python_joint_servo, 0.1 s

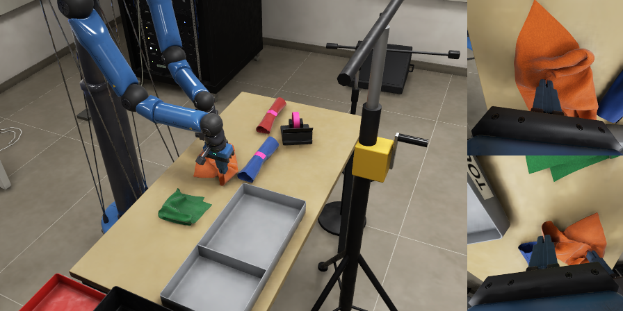R joints 2 23 70 11 -92 -92, 576 -192 80, 1 20 -98, -100 1 -1, 2. L joints -37 14 74 0 -82 -53, 448 -64 30, 8 -7 -99, 100 -1 8, 2. Torso joints 839. Base. Camera 1289 -1346 1165, -40 69 -60, 89 46 -6
right.servo_j([0.042, 0.397, 1.216, 0.199, -1.609, -1.599])
right.gripper.move(0.002)
left.servo_j([-0.648, 0.241, 1.298, 0.006, -1.432, -0.933])
left.gripper.move(0.002)
torso.move(0.839)
base.move(0.000, 0.000, 0.000)

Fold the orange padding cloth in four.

right.servo_j([0.034, 0.381, 1.259, 0.182, -1.617, -1.590])
right.gripper.move(0.000)
left.servo_j([-0.633, 0.230, 1.354, 0.003, -1.471, -0.947])
left.gripper.move(0.000)
